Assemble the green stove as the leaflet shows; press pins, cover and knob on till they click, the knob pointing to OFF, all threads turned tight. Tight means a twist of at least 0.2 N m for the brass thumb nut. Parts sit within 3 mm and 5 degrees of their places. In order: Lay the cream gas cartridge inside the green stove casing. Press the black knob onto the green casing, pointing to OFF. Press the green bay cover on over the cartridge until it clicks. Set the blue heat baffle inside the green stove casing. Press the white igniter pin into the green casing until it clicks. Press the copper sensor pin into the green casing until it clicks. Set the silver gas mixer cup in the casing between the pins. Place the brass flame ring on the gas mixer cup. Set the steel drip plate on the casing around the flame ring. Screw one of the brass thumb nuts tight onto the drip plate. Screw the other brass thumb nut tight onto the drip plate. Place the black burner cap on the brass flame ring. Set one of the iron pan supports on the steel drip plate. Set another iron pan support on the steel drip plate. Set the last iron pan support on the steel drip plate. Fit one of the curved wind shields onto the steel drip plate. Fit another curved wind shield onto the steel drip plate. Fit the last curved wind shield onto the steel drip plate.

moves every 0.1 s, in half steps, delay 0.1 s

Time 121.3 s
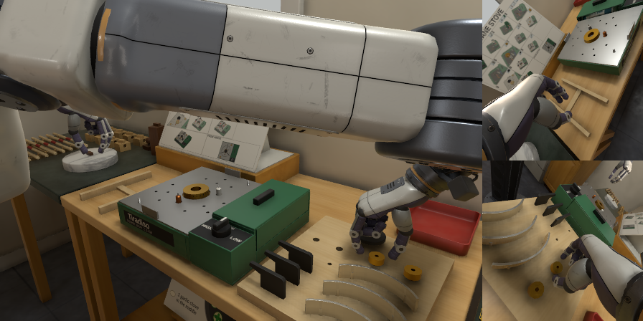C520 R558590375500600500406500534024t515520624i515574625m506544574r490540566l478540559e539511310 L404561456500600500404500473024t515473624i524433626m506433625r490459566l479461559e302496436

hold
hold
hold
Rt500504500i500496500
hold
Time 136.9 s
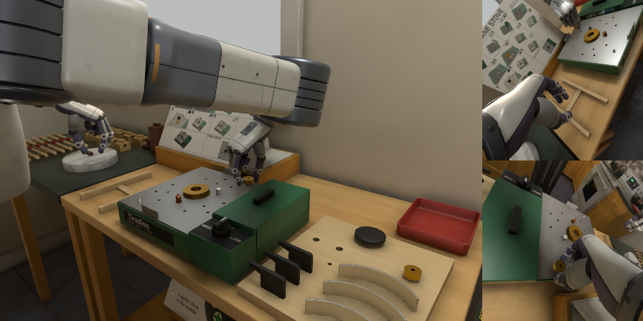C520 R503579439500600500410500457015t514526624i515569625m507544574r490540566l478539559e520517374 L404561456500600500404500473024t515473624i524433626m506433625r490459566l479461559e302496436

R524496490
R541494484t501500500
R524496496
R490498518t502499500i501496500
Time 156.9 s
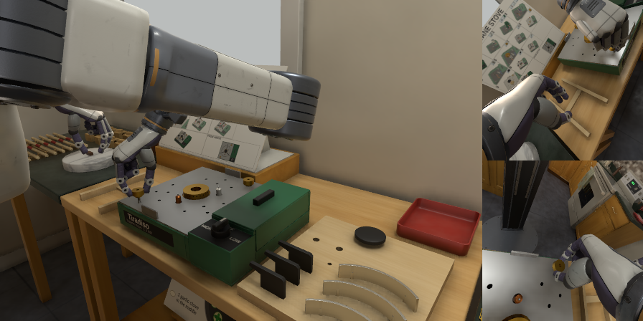C520 R442575420501600498410500457010t516529624i516564625m507545562r490543556l478542551e517523375 L404561456500600500404500473024t515473624i524433626m506433625r490459566l479461559e302496436

R500512500
R500510500
R500508500
R500504500500506500500
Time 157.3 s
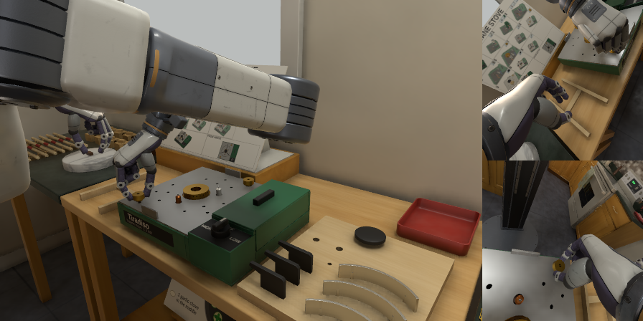C520 R442578420501600498410500457010t516529624i516564625m507545562r490543556l478542551e516524375 L404561456500600500404500473024t515473624i524433626m506433625r490459566l479461559e302496436

R501502501500534500500
R503502500500568500500
R503502500500596500500e548494437
R503502500500608500500
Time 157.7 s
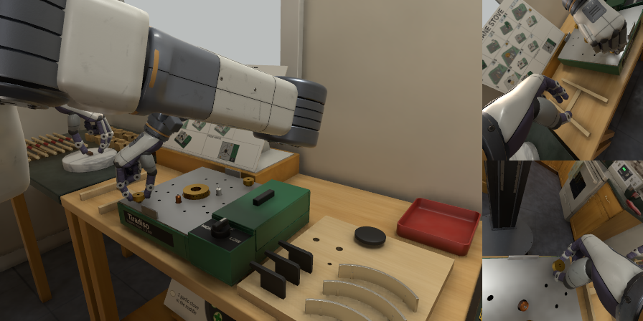C520 R442578420501600498403500477010t516529624i516564625m507545562r490543556l478542551e520525371 L404561456500600500404500474024t515473624i524433626m506433625r490459566l479461559e302496436

R503502500500608500500e536506435
R500502500501606501500e515552431
R500502500501608501500e488598429
R501502499501612501500e464618439
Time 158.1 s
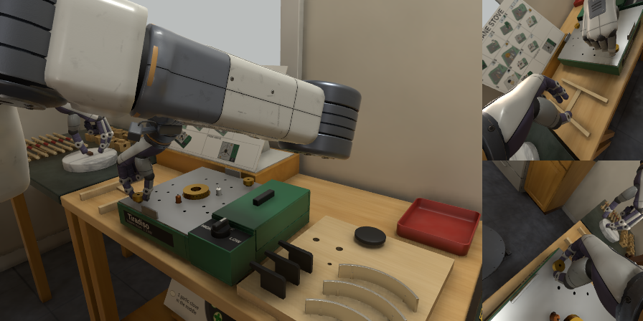C520 R442578420500600498411501546010t516529624i516563625m507545562r490543556l478542551e527527358 L404561456500600500404500473024t515473624i524433626m506433625r490459566l479461559e302496436

R503502500501602501500
R501500501501564501500
hold
R500502503500506500500
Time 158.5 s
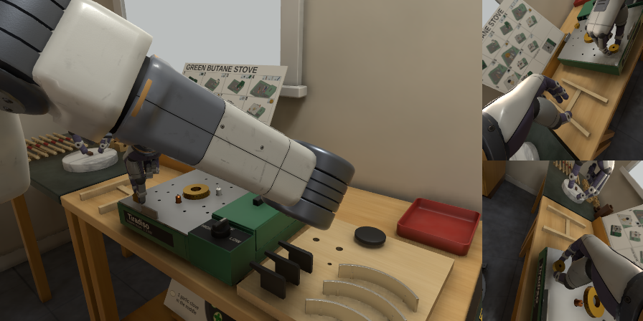C520 R443578419498600499455500589010t515529624i516563625m507545562r490543556l478542551e521544350 L404561456500600500404500473024t515473624i524433626m506433625r490459566l479461559e302496436

hold
hold
R499500501
hold
Rt504518495i501485495
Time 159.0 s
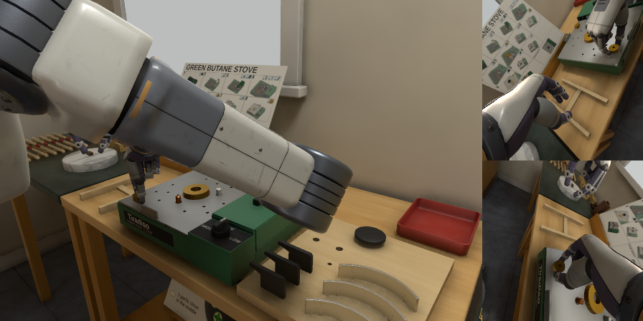C520 R443578419498600499457500590010t515529624i516563625m507545562r490543556l478542551e521545350 L404561456500600500404500473024t515473624i524433626m506433625r490459566l479461559e302496436

hold
Rt504517495i502486495
Rt501508498i501493498
Rt499500500i501500500
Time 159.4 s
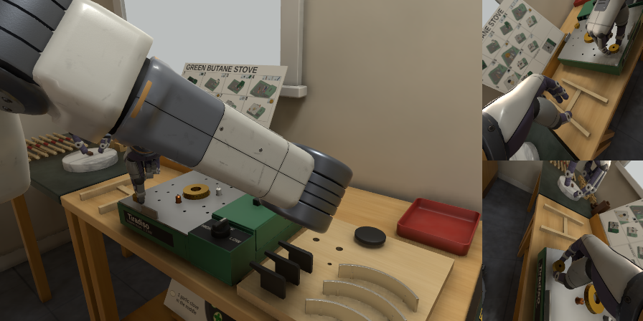C520 R443578419498600499457500590010t516528624i515563625m507545562r490543556l478542551e521545350 L404561456500600500404500473024t515473624i524433626m506433625r490459566l479461559e302496436

Rt499498500i500503500
Rt499497500i500504500
Rt500498500i500503500
hold
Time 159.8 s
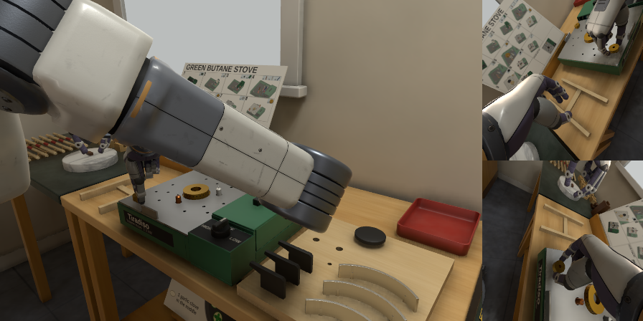C520 R442578419498600499457500590015t515525625i516566625m507545562r490543556l478542551e521545350 L404561456500600500404500473024t515473624i524433626m506433625r490459566l479461559e302496436

R499500499500472497500
R496500499501430493500
R496500499503400494500m500499504r500499502l500499501
R497500500501390499500i500501500m500498507r500498506l501498505
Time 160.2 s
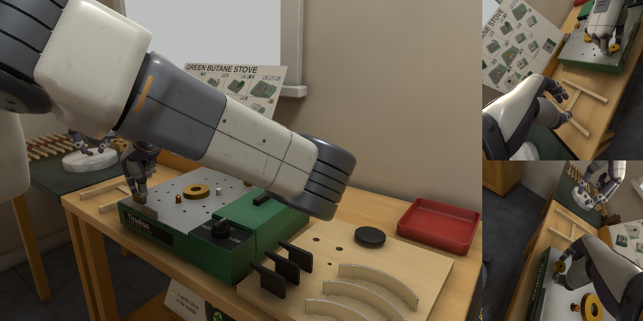C520 R442578419502600500427501568016t515525625i516567625m507545563r490543556l478541551e523538353 L404561456500600500404500473024t515473624i524433626m506433625r490459566l479461559e302496436

R500500500500388500500m500499508l501498504
R500498500499386501500m500500506r500499503l501499506
R499498499499384501500m500501505r500500502
R499498499500384503500t500501500i499500500m500500502r500500502l500500504
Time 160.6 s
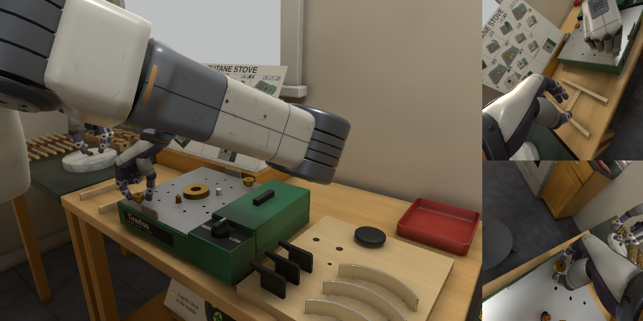C520 R442578419502600500400502509016t515525625i516568625m507543571r490541561l479539556e523533360 L404561456500600500404500473024t515473624i524433626m506433625r490459566l479461559e302496436

R510500493501406501500m500500502l500500502
R534500486500446500500r500500502
R532500490r500500502
R507500507m499500501
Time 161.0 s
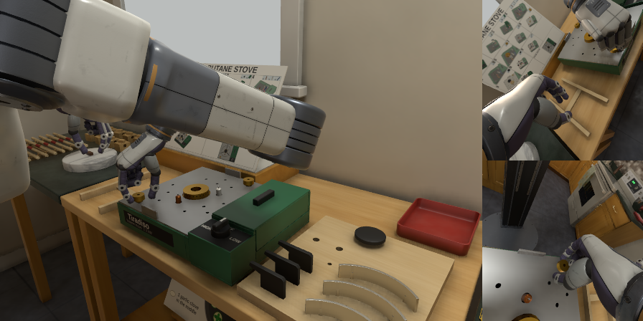C520 R446578417500600501410501457017t515525625i515572626m507543573r490541564l478539559e518531369 L404561456500600500404500474024t515473624i524433626m506433625r490459566l479461559e302496436

R483500531 L501500499
R485500550i501495500r500499501
R476500541i500494499
R455502509i500492499r500499501
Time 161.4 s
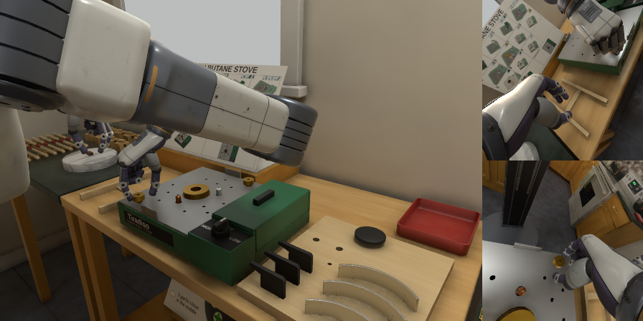C520 R443578424501600500410501457016t515525625i515570626m506543574r490540565l478539559e513531374 L404562456500600500404500473024t515473624i524433626m506433625r490459566l479461559e302496436

R456502476
R488500463i499500500l500500501
R518500459i500501500
R517500452i500502500
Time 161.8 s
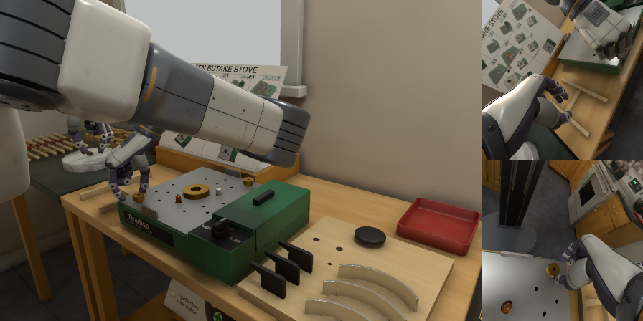C520 R438578419501600501410501457016t510524625i515567625m506543574r490540566l478539559e513533374 L404561456500600500404500473024t515473624i524433626m506433625r490459566l479461559e302496436

R522500460t507504500i500501500
R544500490t509508499
R544500521t506509498
R510500535t501502499
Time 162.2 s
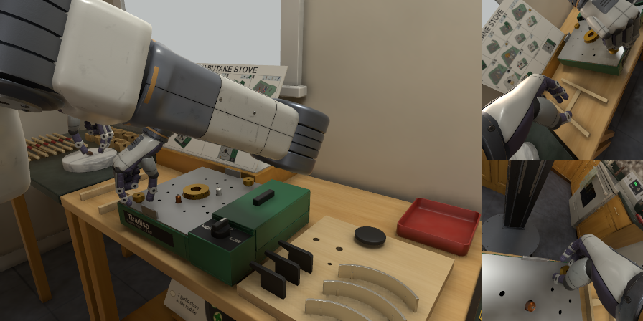C520 R446578416501600501410501457014t517526624i515568625m506543574r490540566l478539560e518532368 L404561456500600500404500473024t515473624i524433626m506433625r490459566l479461559e302496436

R482502541t498499500e478494534
R483500551
R479500541
R456500507i499494499
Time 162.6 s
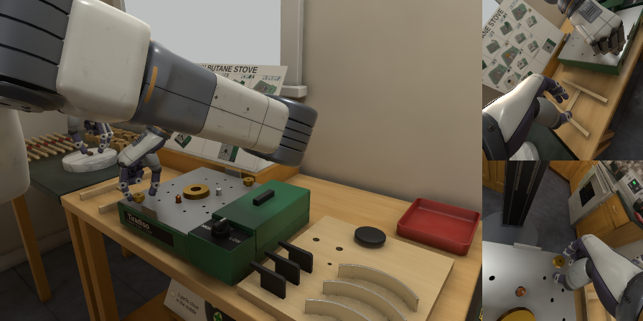C520 R443578423501600500410501457017t516526624i515573626m506543574r490540566l478539560e515531373 L404561456500600500404500473024t515473624i524433626m506433625r490459566l479461559e302496436

R456500476i500496499
R488500463i500499500
R517500460
R517502452
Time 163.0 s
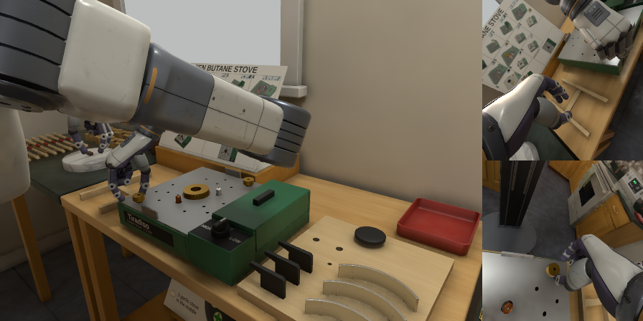C520 R438578419501600501410501457018t510523624i515569625m506543574r490540566l478539560e513533374 L404561456500600500404500473024t515473624i524433626m506433625r490459566l479461559e302496436

R522502460t507504500
R545500491t508509500
R543498522t505509500
R512500537t501502500
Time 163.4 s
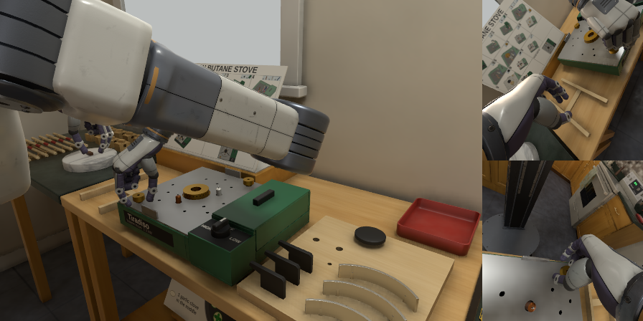C520 R445578415501600501410501457016t516525624i515569626m506543574r490540566l478539560e518533368 L404561456500600500404500474024t515473624i524433626m506433625r490459566l479461559e302496436

R483502540t499499500e476494533
R483500551t498498500e473492538
R479500538i499495499e476494533
R455502506i500493499
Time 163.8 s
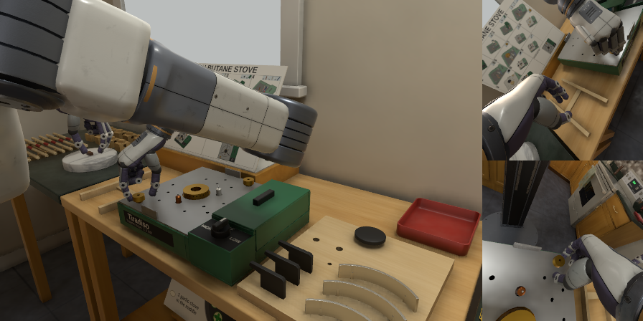C520 R443578423501600500410501457017t516526624i515573626m506543574r490540566l478539560e515531373 L404561456500600500404500473024t515473624i524433626m506433625r490459566l479461559e302496436

R456500476
R487498465i500499500
R517500460
R517502452i500501500
